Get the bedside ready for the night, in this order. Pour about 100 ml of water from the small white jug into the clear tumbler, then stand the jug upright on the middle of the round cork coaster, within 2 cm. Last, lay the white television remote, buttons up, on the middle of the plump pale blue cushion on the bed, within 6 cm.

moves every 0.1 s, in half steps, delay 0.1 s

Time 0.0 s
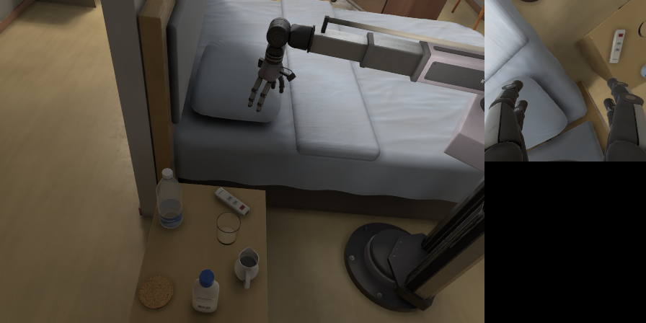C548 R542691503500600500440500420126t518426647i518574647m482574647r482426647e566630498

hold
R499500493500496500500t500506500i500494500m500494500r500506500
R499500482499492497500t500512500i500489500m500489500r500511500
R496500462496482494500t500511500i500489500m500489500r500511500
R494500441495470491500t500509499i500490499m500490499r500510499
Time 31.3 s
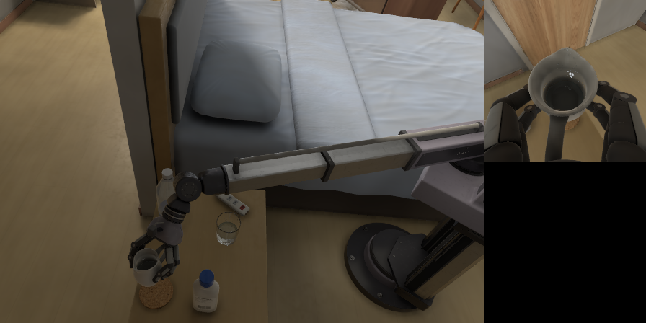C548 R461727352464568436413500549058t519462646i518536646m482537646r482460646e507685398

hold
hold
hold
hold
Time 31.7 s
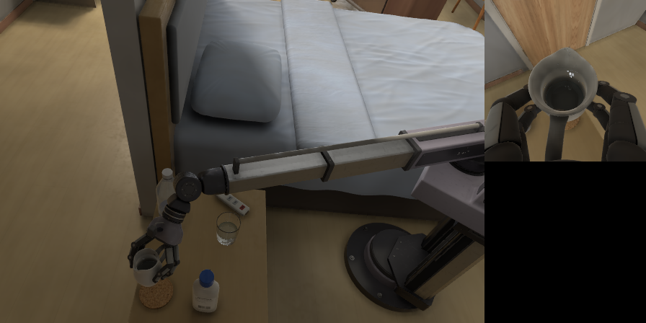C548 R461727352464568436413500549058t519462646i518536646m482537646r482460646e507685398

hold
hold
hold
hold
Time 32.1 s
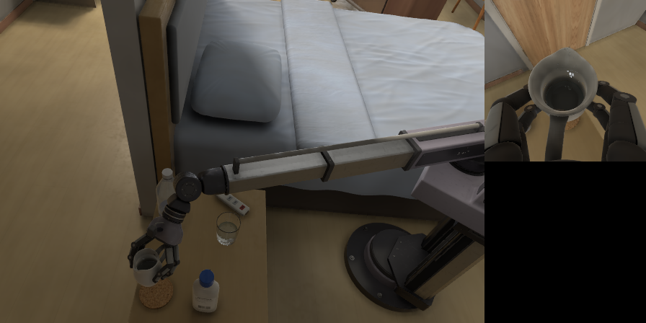C548 R461727352464568436413500549058t519462646i518536646m482537646r482460646e507685398

hold
hold
hold
hold
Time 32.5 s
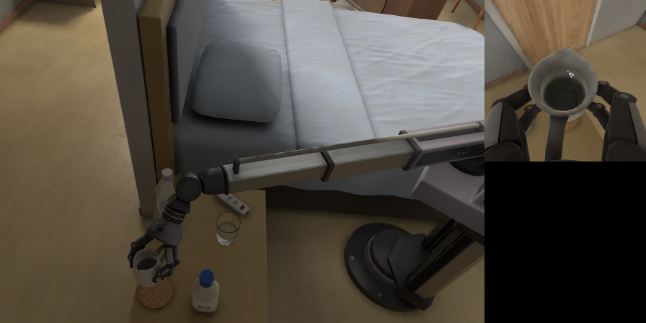C548 R461727352464568436413500549058t519462646i518536646m482537646r482460646e507685398

hold
hold
hold
hold
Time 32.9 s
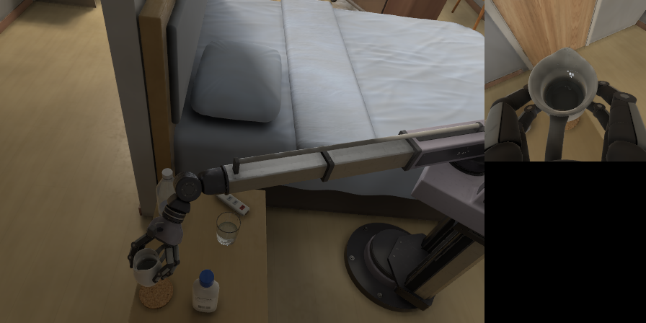C548 R461727352464568436413500549058t519462646i518536646m482537646r482460646e507685398

hold
R500500500
R500508500e502510501
R500522500e502524501
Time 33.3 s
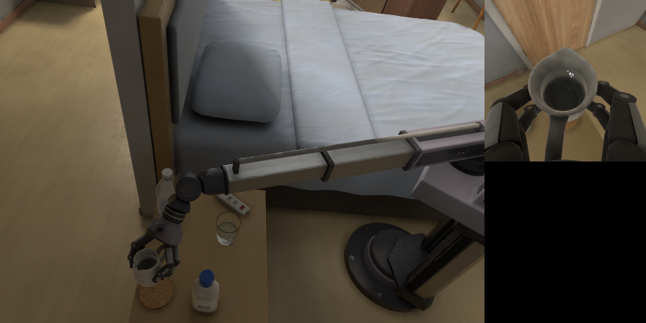C548 R461727351464568436413500549058t519462646i518536646m482537646r482460646e507685398

R500538500e500538500
R500550500e499544497
R502558501e500548496
R502556501e499546497
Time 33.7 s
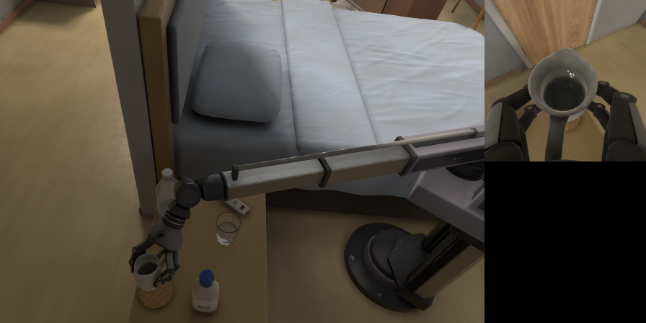C548 R461736351464569437413500549058t519462646i518536646m482537646r482460646e507692398

R502554501e499546497
R500554500e500546500
R500554500e500548500
R500550500e500546500
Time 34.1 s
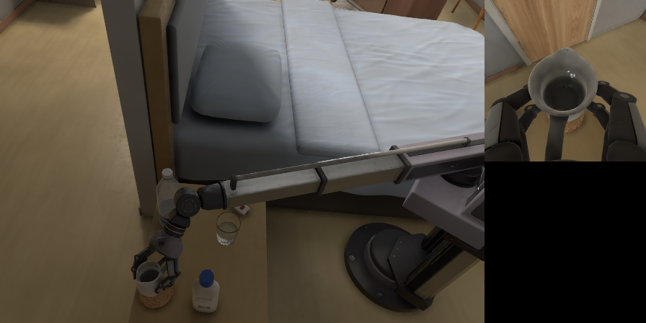C548 R461746351465569437413500549058t519462646i518536646m482537646r482460646e507702398

R502552501e500546500
R500554500e500546500
R499550502e500546500
R500538500e504546506
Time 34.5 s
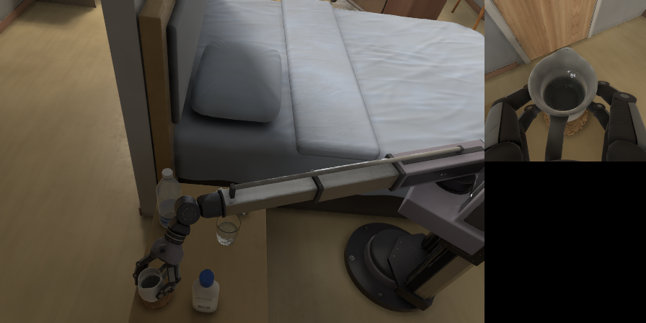C548 R461756351465569437413500549058t519462646i518536646m482537646r482460646e507712398

R502524501e505530504
hold
hold
hold
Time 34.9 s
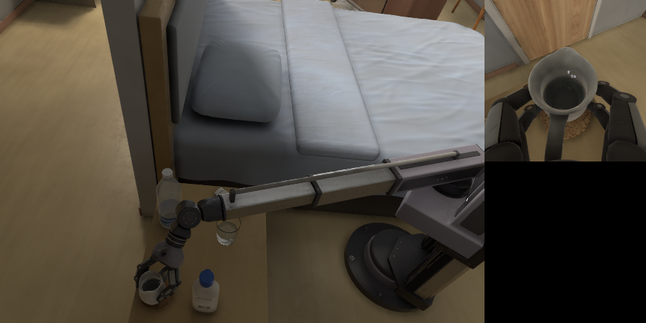C548 R461760351464568436413500549058t519462646i518536646m482537646r482460646e507719398

hold
hold
R500500500
hold
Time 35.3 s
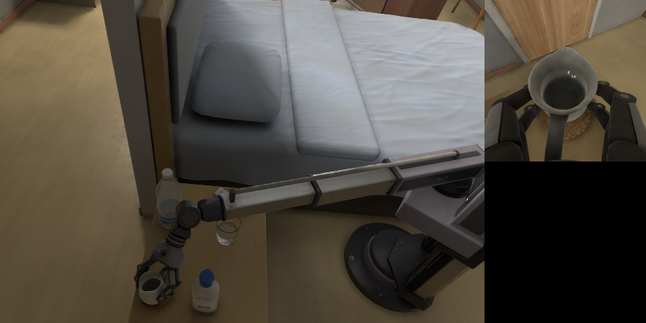C548 R461760351464568436413500549058t519462646i518536646m482537646r482460646e507718398

hold
hold
Rt500522495i500468491m500468491r500532492
Rt500507499i500490499m500490499r500510499
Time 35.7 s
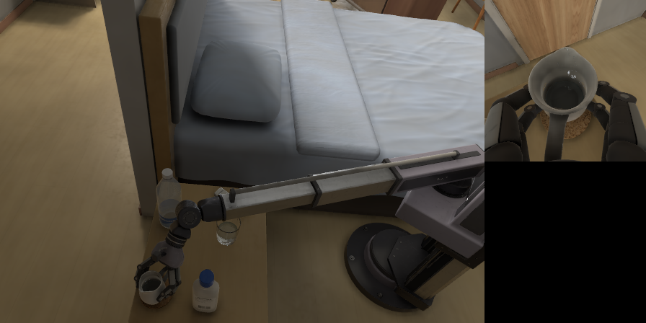C548 R461760351464568436413500549058t519462646i518536646m482537646r482460646e507718398

Rt500499500i500501500m500501500r500499500
Rt500499500i500501500m500501500r500499500
Rt500499500i500501500m500501500r500499500
Rt500498500i500501500m500501500r500499500
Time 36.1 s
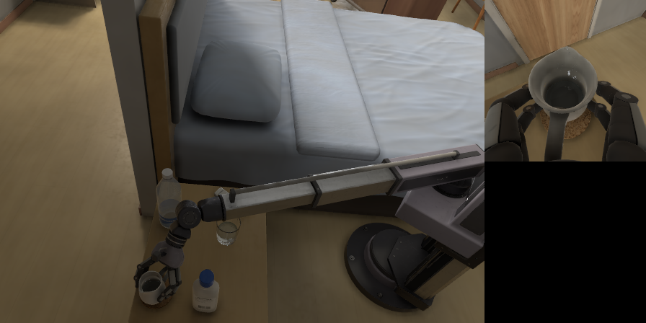C548 R461760351464568436413500549063t519460646i518538646m482539646r482458646e507718398

Rt499494500i500507500m500507500r500495500
Rt499488500i500514500m500514500r500488500
Ri500513500
R500500500t500495500i500507500m500507500r500495500
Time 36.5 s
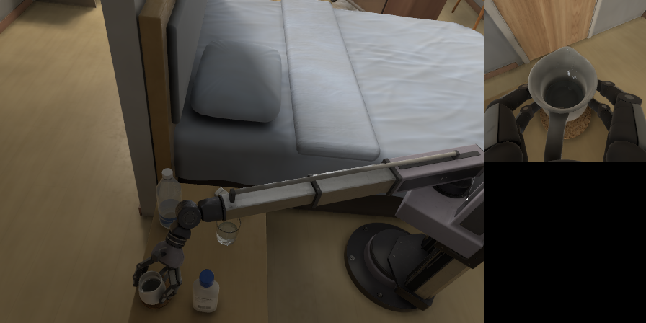C548 R461760351464568436413500549081t519451646i518548647m482548647r482450646e507718398

hold
hold
hold
hold
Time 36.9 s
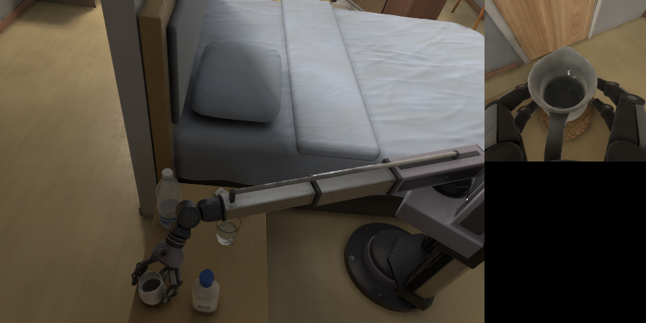C548 R461760351464568436413500549088t519448646i518552647m482552647r482447646e507718398

hold
hold
hold
hold
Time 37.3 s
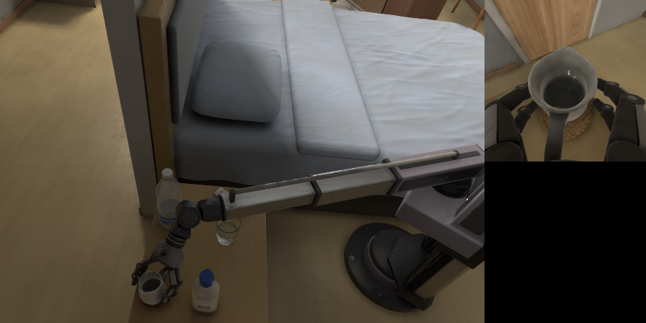C548 R461760351464568436413500549088t519448646i518552647m482552647r482447646e507718398

hold
hold
hold
hold
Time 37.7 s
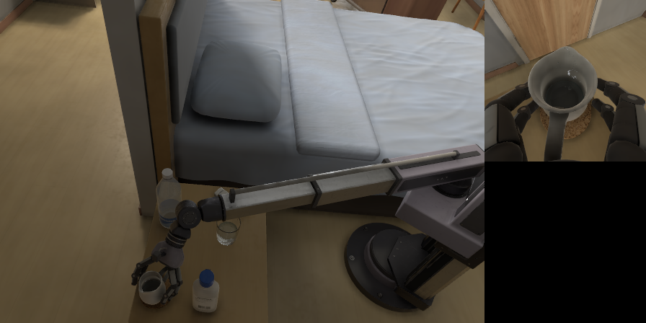C548 R461760351464568436413500549088t519448646i518552647m482552647r482447646e507718398

R498494499
R498482499e500482500
R500466500e500466500
R502450501e503458503
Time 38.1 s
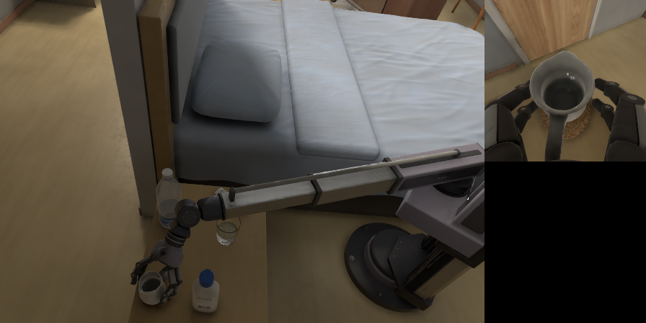C548 R461758351464568436413500549088t519448646i518552647m482552647r482447646e507717398

R500440500e504454506
R500442500e503452503
R500444500e503454503
R500446500e502454501
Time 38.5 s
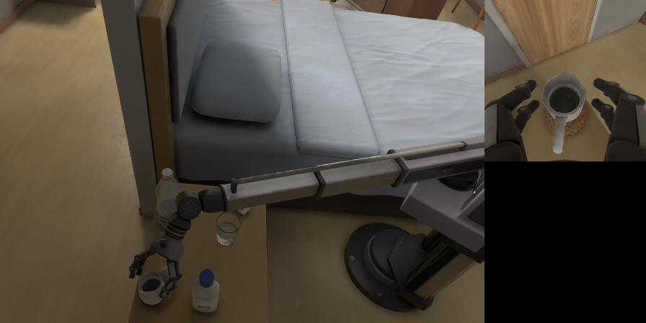C548 R461747351464567435413500549088t519448646i518552647m482552647r482447646e507707399

R500446500e502454501
R500448500e500454500
R500452500e499454497
R500464500e498458495
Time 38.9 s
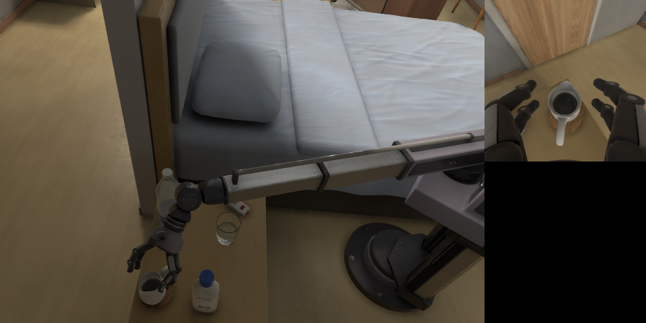C548 R461737351464567435413500549088t519448646i518552647m482552647r482447646e507697399

hold
hold
hold
hold
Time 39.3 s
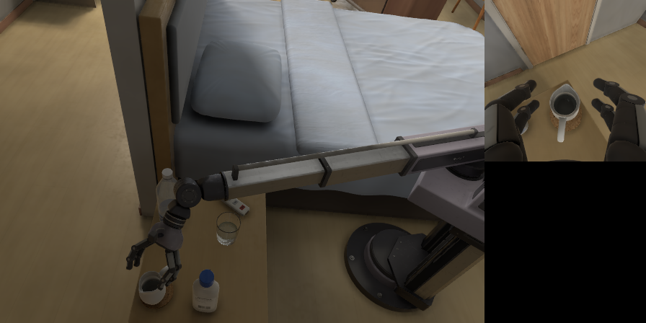C548 R461734351464568436413500549088t519448646i518552647m482552647r482447646e507692398

hold
hold
hold
hold
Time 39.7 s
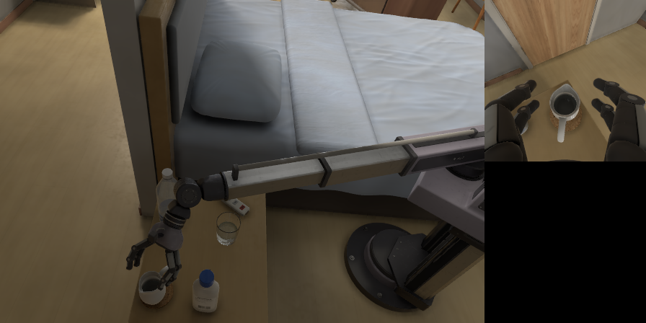C548 R461734351464568436413500549088t519448646i518552647m482552647r482447646e507692398

hold
R508502507501506498500t500507500i500496500m500496500r500504500
R517504518503514499500t500508500i500491500m500490500r500510500
R533510535506524496500t500507500i500488500m500488500r500513500
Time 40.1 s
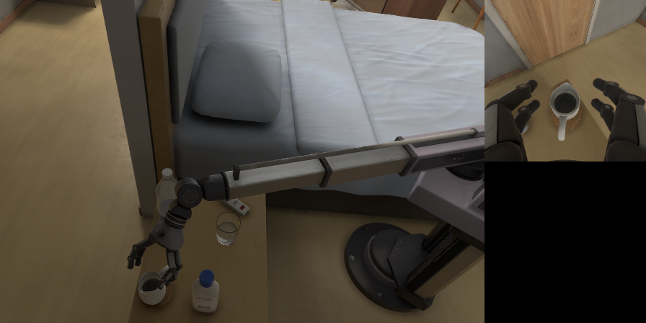C548 R462734352463569437414500551082t519452647i518550647m482550647r482450646e508692398

R548516552509536493500t500507500i500495500m500495500r500506500
R562518571510548491500i500495500m500495500r500505500
R569520584511558489500t500498500i500494500m500494500r500506500
R568522597510564487500t500509499i500477497m500477497r500522497
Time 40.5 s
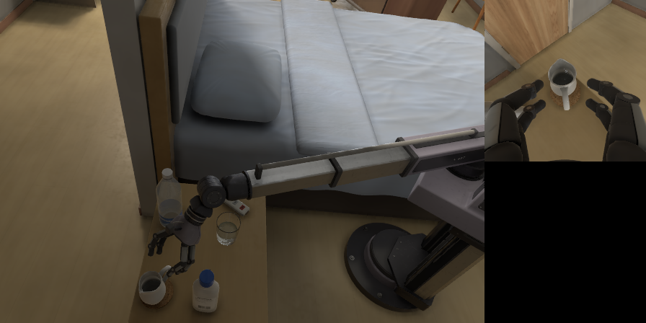C548 R472738365451574454432500573066t519460647i518541647m482541647r482459646e523692400

R560522602511566485500t500503500i500496500m500496500r500504500
R552524605509566484500t500501500i500505500m500505500r500495500
R546522610508568481500r500489501
R540524609504566480500
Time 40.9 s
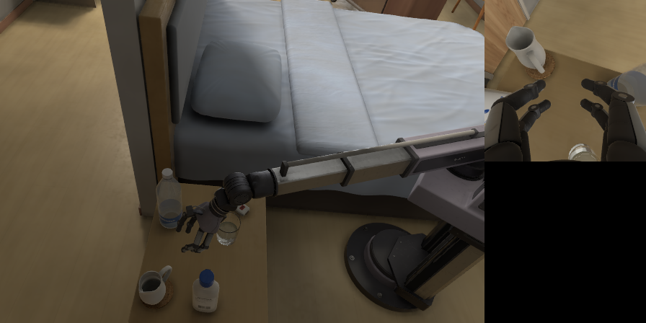C548 R484742387444581483471500596057t519462646i518535646m482535646r482465646e541692404

R538524613503566477500
R537524615499564476500
R536524612498560473500
R540524609494556472500
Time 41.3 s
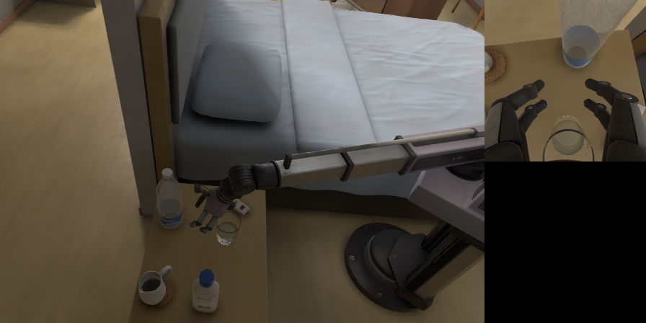C548 R492747411456590507517501599062t519461646i518539646m482539646r482461646e544692412

R547524606489552468500
R562522601484548465500
R571520590482542465500
R574512567483530467500
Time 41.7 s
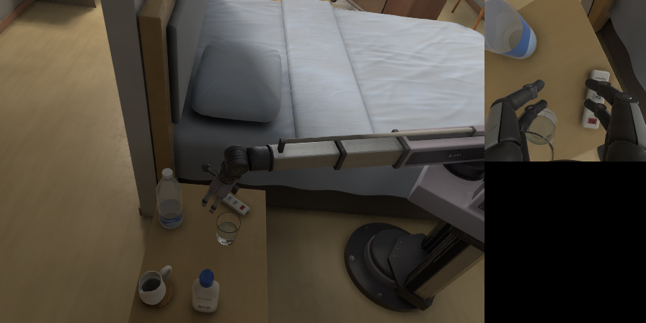C548 R504752432481598510551501586062t519461646i518539646m482539646r482461646e541692428

R567508547483518474500
R551504527486510481500
R533500514492506488500
R515500506
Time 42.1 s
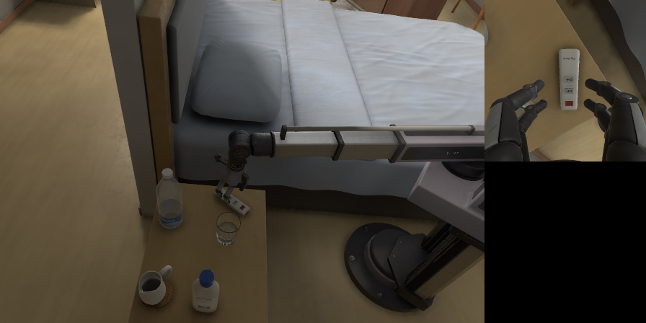C548 R517754441498600501562501579062t519461646i518539646m482539646r482461646e543692443

R506500502499500497500
hold
hold
hold
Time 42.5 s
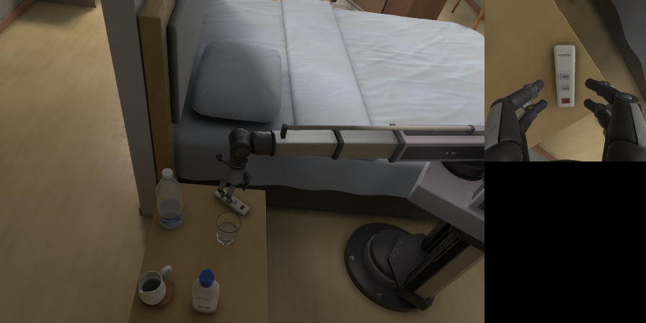C548 R519754441500600500562500578062t519461646i518539646m482539646r482461646e544692444

hold
hold
hold
hold
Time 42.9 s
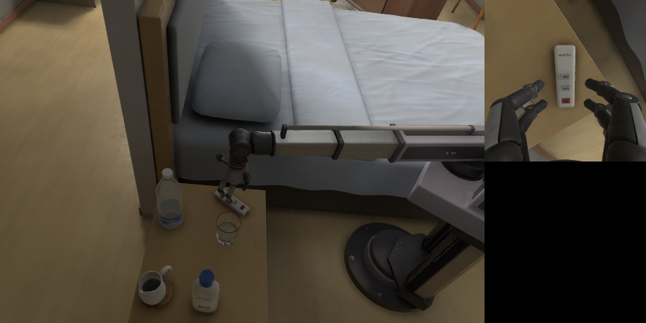C548 R519754441500600500562500579062t519461646i518539646m482539646r482461646e543692444

hold
hold
hold
hold
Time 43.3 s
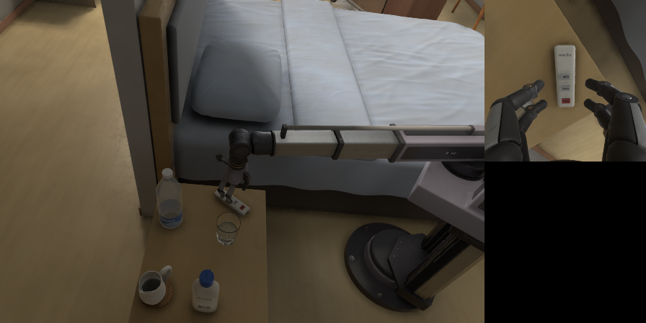C548 R519754441500600500562500579062t519461646i518539646m482539646r482461646e543692444

hold
hold
hold
hold
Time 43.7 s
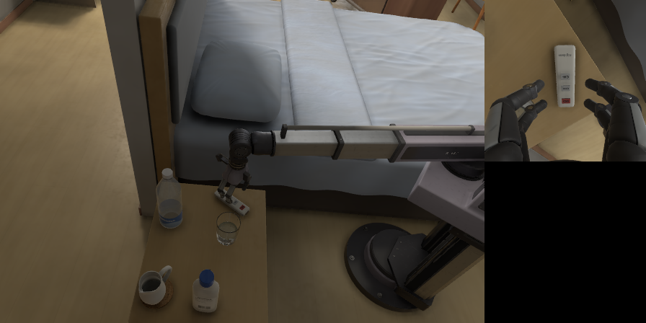C548 R519754441500600500562500579062t519461646i518539646m482539646r482461646e544692444

hold
hold
hold
hold
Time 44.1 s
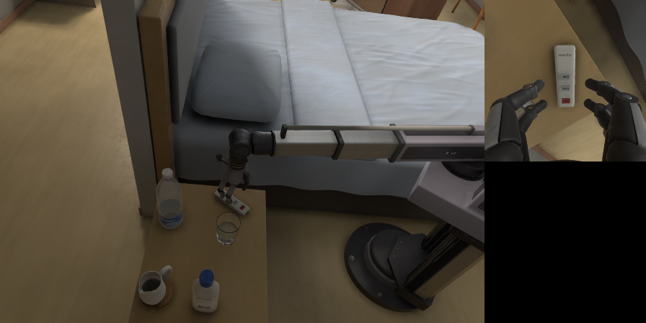C548 R519754441500600500562500579062t519461646i518539646m482539646r482461646e544692444

hold
hold
hold
hold
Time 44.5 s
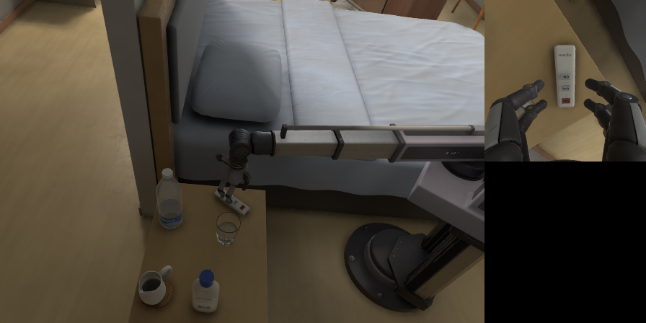C548 R519754441500600500562500579062t519461646i518539646m482539646r482461646e543692444

hold
hold
hold
hold
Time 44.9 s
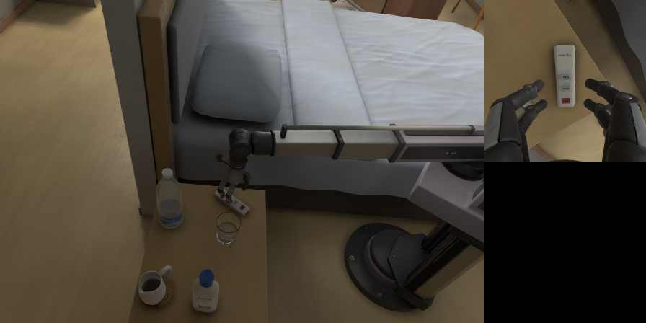C548 R519754441500600500562500579062t519461646i518539646m482539646r482461646e543692444

hold
hold
hold
hold
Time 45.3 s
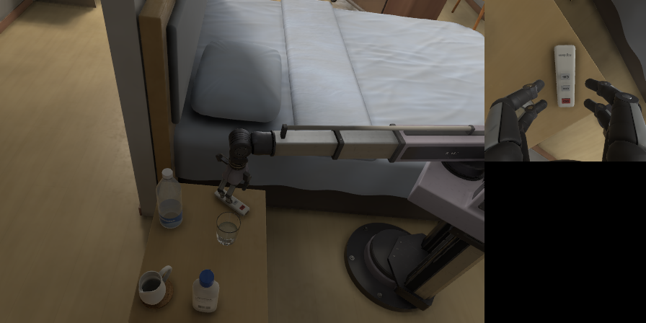C548 R519754441500600500562500579062t519461646i518539646m482539646r482461646e544692444

hold
hold
hold
hold
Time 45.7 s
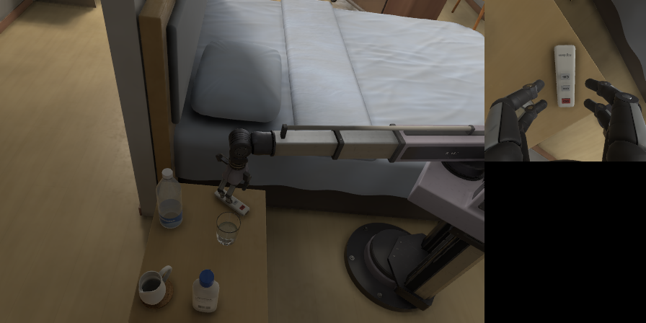C548 R519754441500600500562500579062t519461646i518539646m482539646r482461646e544692444

hold
hold
hold
R500502500
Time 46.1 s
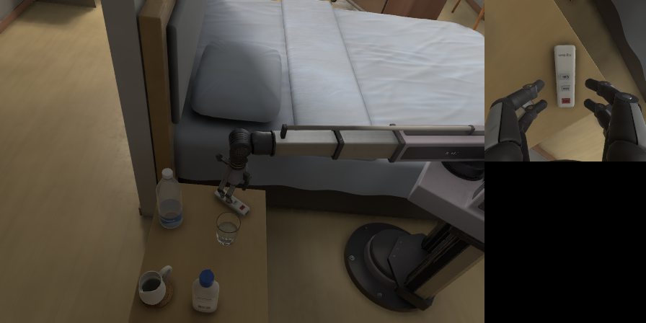C548 R519754441500600500562500579062t519461646i518539646m482539646r482461646e544692444

R500512500e500512500
R500528500e500528500
R500544500e500540500
R500554500e500548500
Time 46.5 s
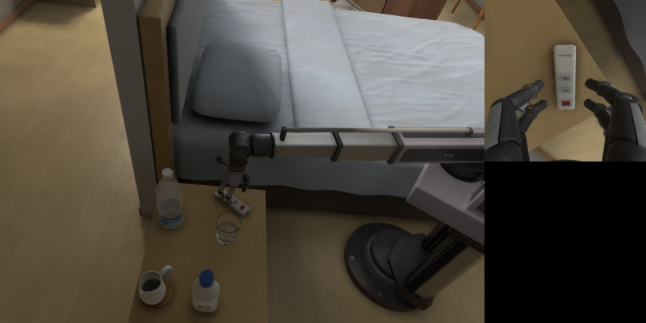C548 R519757441500600500562500579062t519461646i518539646m482539646r482461646e544695444

R500556500e500548500
R500548500e500546500
R500536500e500536500
hold
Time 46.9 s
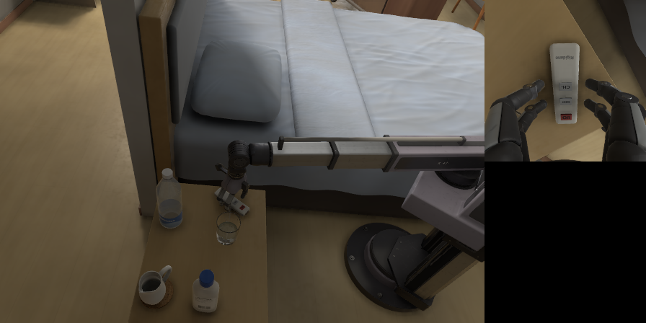C548 R519767441500600500562500579062t519461646i518539646m482539646r482461646e544705444

hold
hold
hold
hold
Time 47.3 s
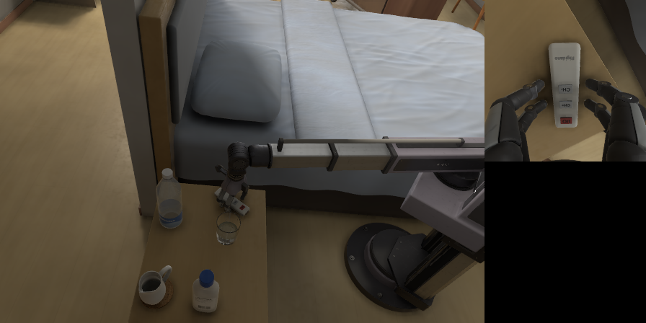C548 R519768441500600500562500579062t519461646i518539646m482539646r482461646e544707444

hold
hold
Rt500503500i500497500m500497500r500503500
Rt500505500i500495500m500495500r500505500
